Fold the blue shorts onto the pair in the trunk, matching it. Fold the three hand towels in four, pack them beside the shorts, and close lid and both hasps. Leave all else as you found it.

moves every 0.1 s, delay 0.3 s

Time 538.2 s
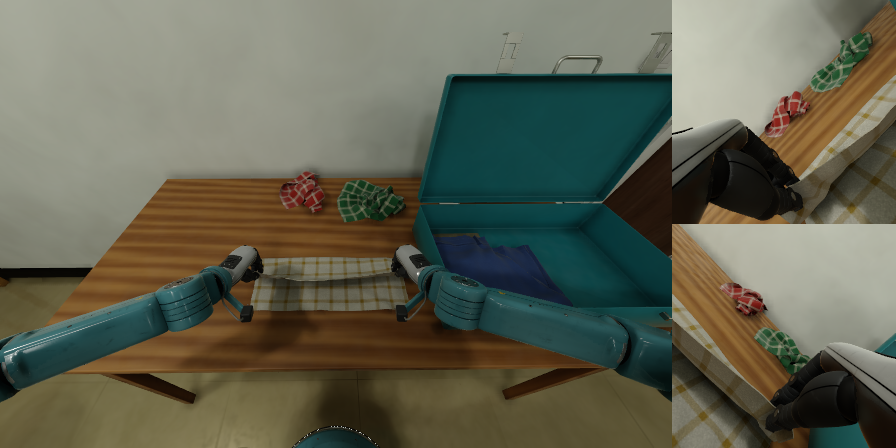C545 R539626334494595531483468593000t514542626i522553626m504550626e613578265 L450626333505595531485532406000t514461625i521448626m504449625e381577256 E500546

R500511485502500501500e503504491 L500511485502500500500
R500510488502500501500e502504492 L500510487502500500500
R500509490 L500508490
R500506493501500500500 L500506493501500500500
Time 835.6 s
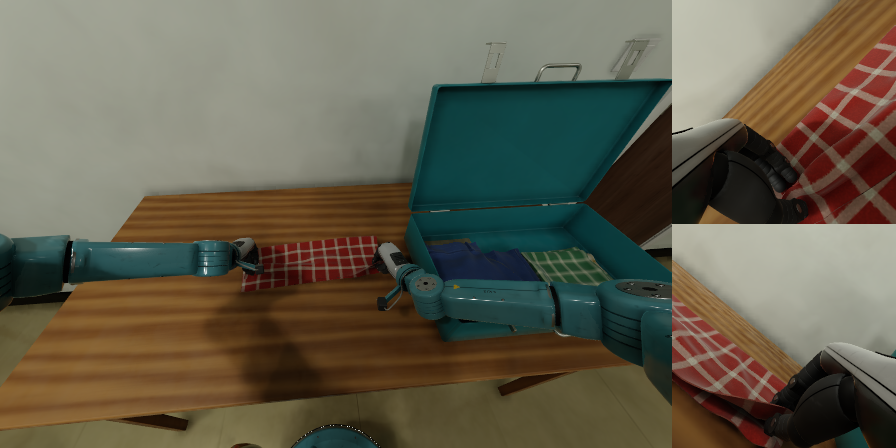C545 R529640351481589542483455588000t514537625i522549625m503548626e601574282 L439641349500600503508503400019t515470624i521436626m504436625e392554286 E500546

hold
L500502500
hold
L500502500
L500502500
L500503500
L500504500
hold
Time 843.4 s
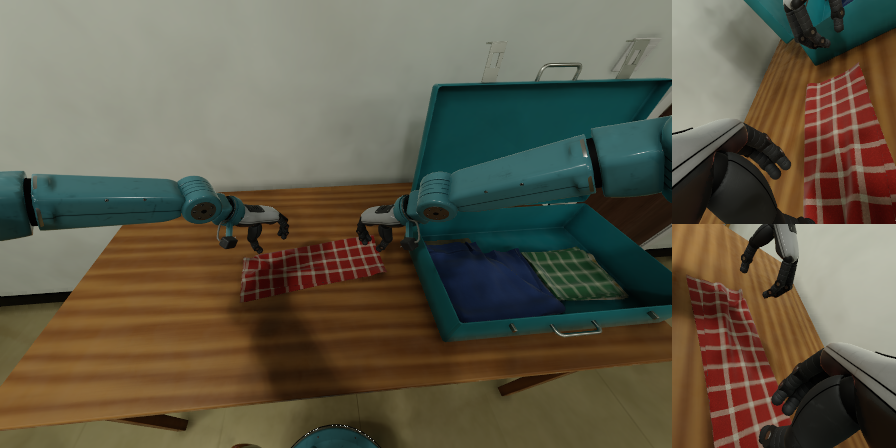C545 R523613347501600501424500564022t515528624i521565625m504565625e589523298 L457616351500600501429500429055t515488624i521418625m504418625e393536289 E500546

hold
R500500499
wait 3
R499504500e508515499 L500503500e496513497
R499511500e522544497 L501510500e490540493
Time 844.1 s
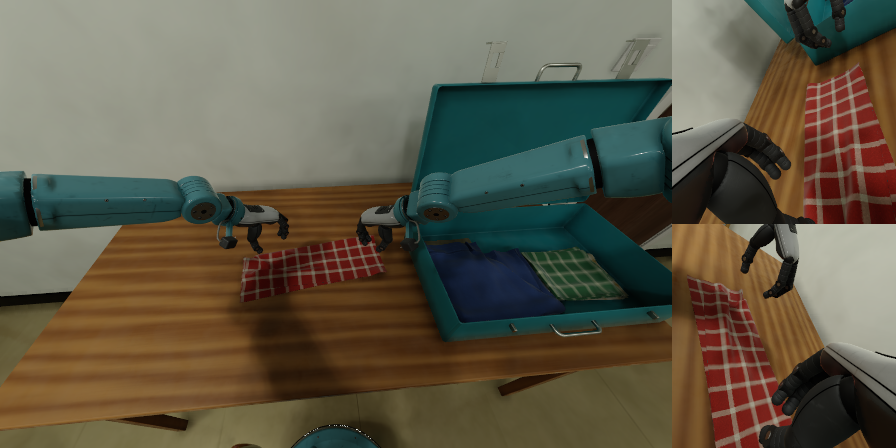C545 R523613347501600500424500565022t515528624i521565625m504565625e590523298 L457616351500600501429500429055t515488624i521418625m504418625e393536289 E500546

R500520500499500500500e529568495 L500520500e488561490
R502524501e525576493 L499524500e490566490
R501520501e519572492 L499520501e494560491
R500512500e512561491 L500512500e498550492
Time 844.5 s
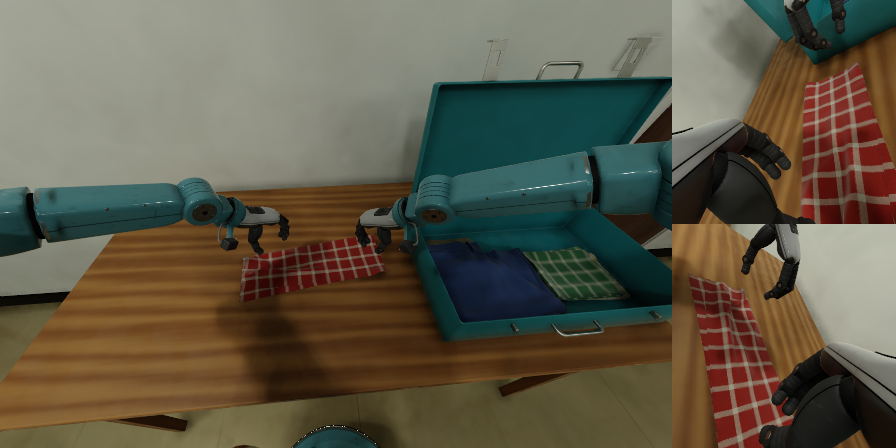C544 R522614346501600500424501565022t515528624i521565625m504565625e593529297 L458617350500600500429500429055t515488624i521418625m504418625e392541288 E500546

R500503500501500500500e505543491 L500503500e501534492
Re502520493 Le502515495
R500499500
hold
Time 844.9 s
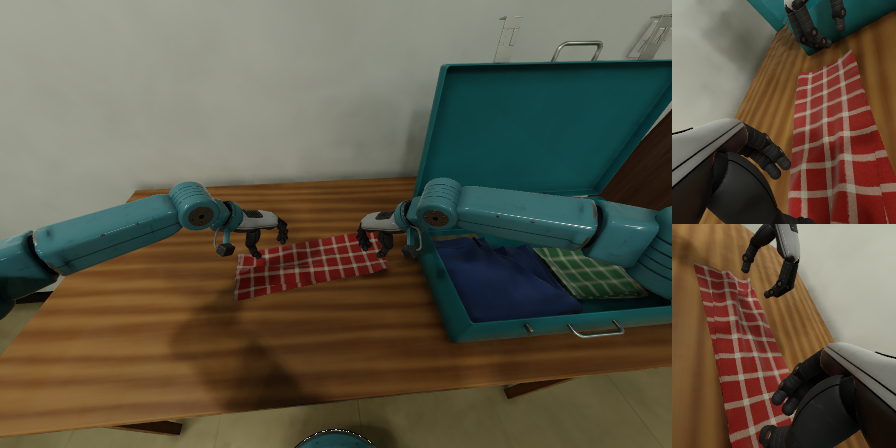C545 R523613342501600499424501564022t515528624i521565625m504565625e601550290 L457616347500600500430500429055t515488624i521418625m504418625e389558280 E500546

hold
R494500500500496501500t500496500i500505500m500505500 L503500503500503500500
R488500499500492501500t500490500i500510500m500511500 L505500506500505500500
R482501499500489500500t500485500i500515500m500516500 L508501510500508500500
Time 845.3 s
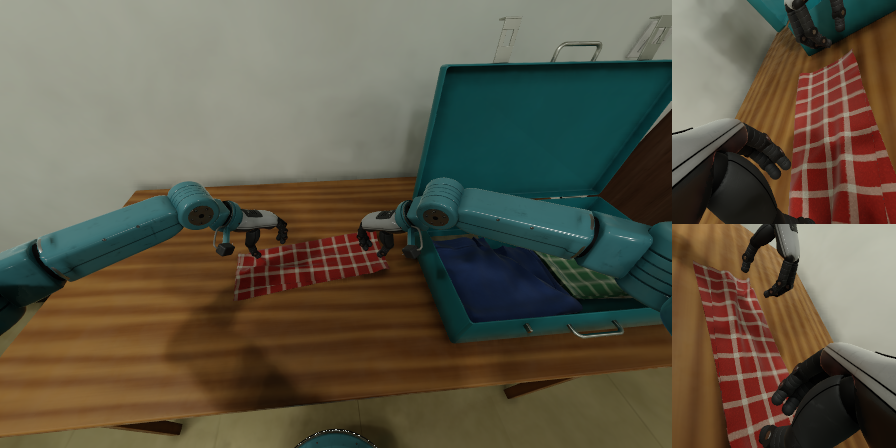C545 R523613343501600500424501564022t515528624i521565625m504565625e602556289 L457616347500600501430500429055t515488624i521418625m504418625e389562279 E500546

R478501498500486500500t500487500i500512500 L510501512500510500500
R476501498500484500500 L512501512500511500500
R477502498500484501500 L513502510500511500500
R477503498500484501500 L513503509500511500500
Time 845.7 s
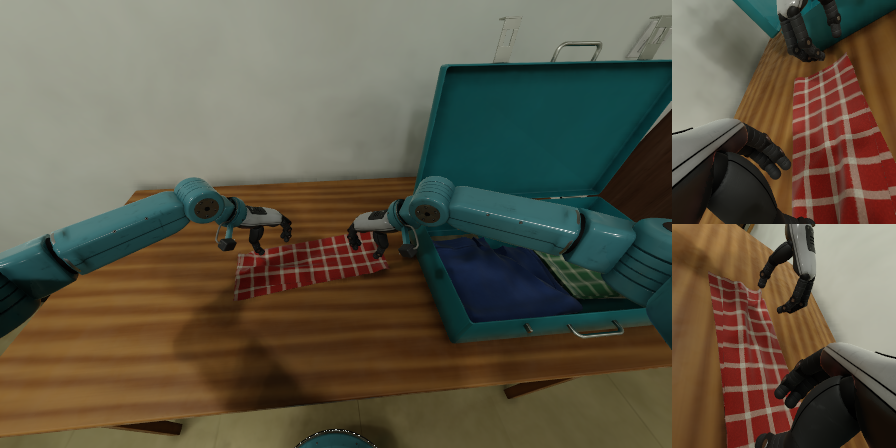C545 R517613342500600500416500554045t515517624i521577625m504577625e599556291 L460616350500600501423500436055t515488624i521418625m504418625e392562281 E500546

R476504498500484500500 L514503508500510500500
R476504499500484500500 L514503507500510500500
R476504499500484501500 L514503505500511500500
R477506498500484500500 L515504504500510500500
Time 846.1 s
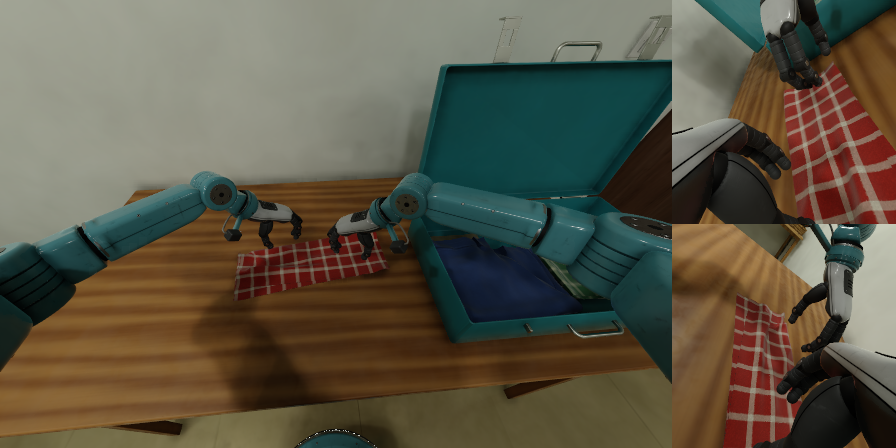C545 R507614341500600500406500533055t515512624i521581625m504582625e591557295 L465617354500600500414500449055t515488624i521418625m504418625e399563287 E500546

R476508498501484500500 L515506503500509500500
R476510499501484500500 L516508503500509500500
R477512499500484500500 L516509503500509500500
R479513499500486500500 L515510502500509500500
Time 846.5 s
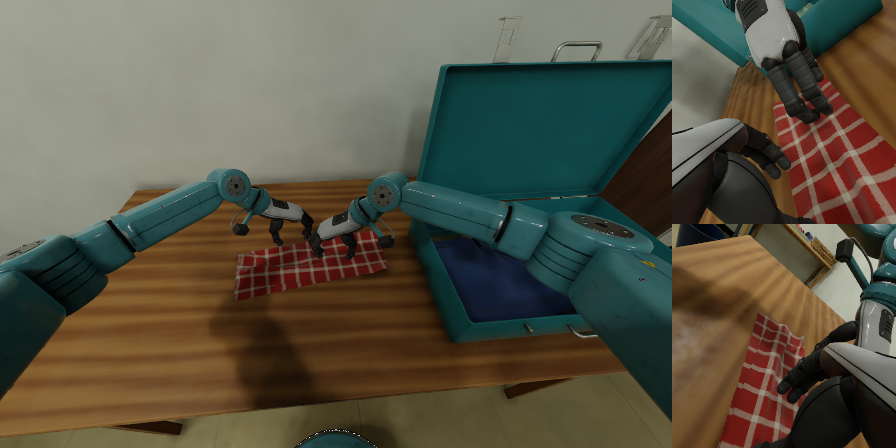C545 R497617341500600500401500510055t515512624i521581625m504582625e580560298 L471619356500600500407500462055t515488624i521418625m504418625e406564291 E500546

R481512499500488500500 L513509501500508500500
R485509499501490500500 L511507501500506500500
R489507499501493500500 L508505501500504500500
R495505500500496500500
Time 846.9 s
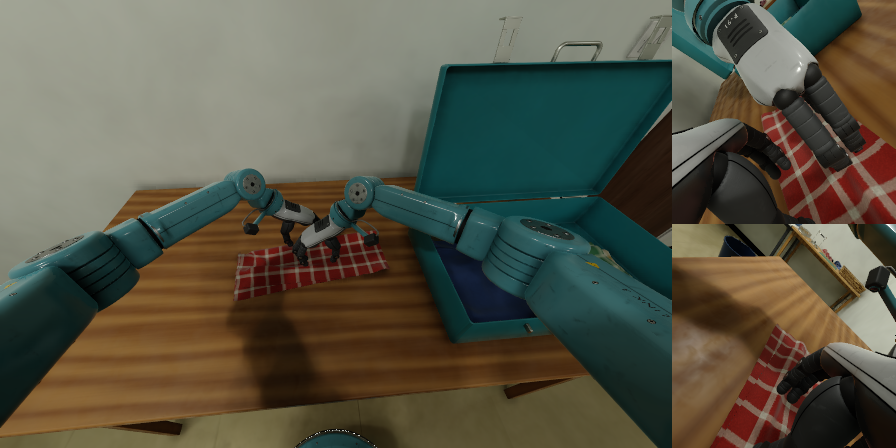C545 R488621340499600500401499488055t515512624i521581625m504582625e566563300 L478623357500600500403500475055t515488624i521418625m504418625e415566294 E500546

L501501500
hold
hold
R500506500 L501507500
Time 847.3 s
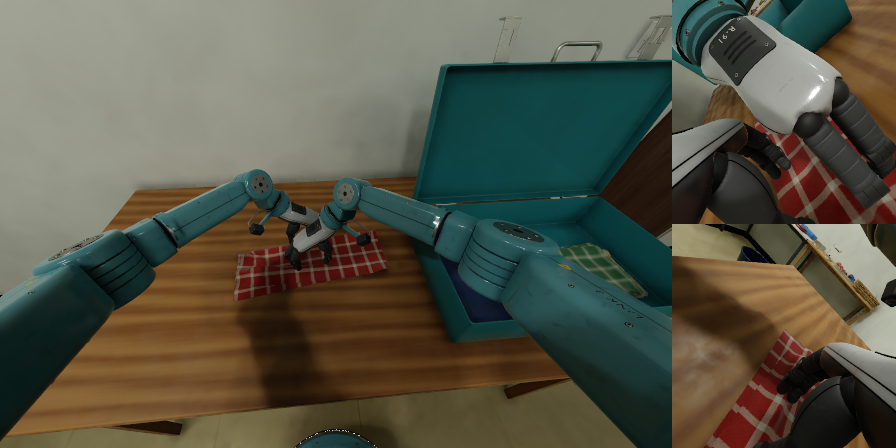C545 R484624340499600500402499479055t515512624i521581625m504582625e557564299 L480624357500600500402500480055t515488624i521418625m504418625e420567295 E500546

R500513499 L500513500
R500517499500501499500 L500516500
R501515500e496503499 L500515500
R500510500 L500510500
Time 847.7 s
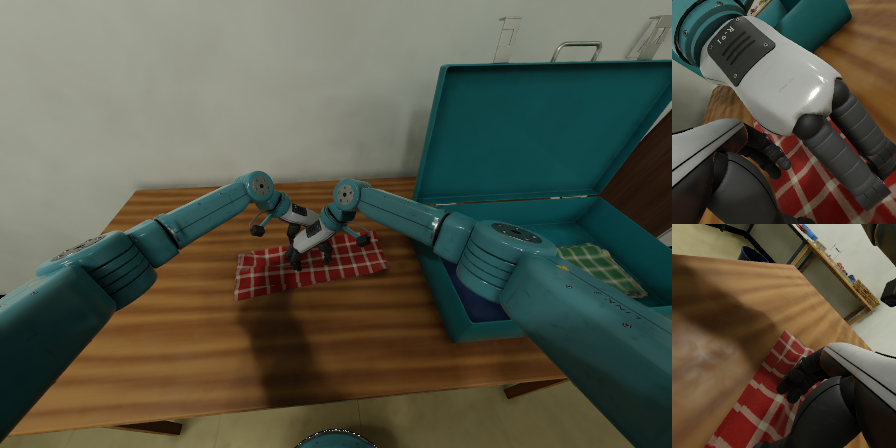C545 R484626340499600500402499479055t515512624i521581625m504582625e557565299 L481626357500600500402500480055t515488624i521418625m504418625e420567295 E500546

hold
L500500500
hold
hold
